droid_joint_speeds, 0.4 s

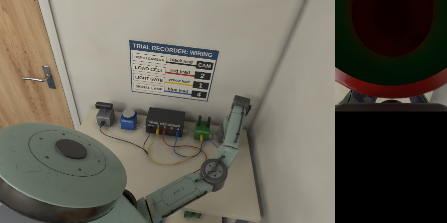R joints 28 100 -82 50 93 -103 -13, 889 -38 53, -1 0 -100, 58 -82 0, 12. Torso joints 571. Base. Camera 63 -302 933, 58 47 -66, 67 -74 7

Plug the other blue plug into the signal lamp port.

[0.03, 0.04, -0.08, 0.03, 0.09, 0.04, 0.01, 1.00, -0.001, 0.000, 0.000, 0.000]
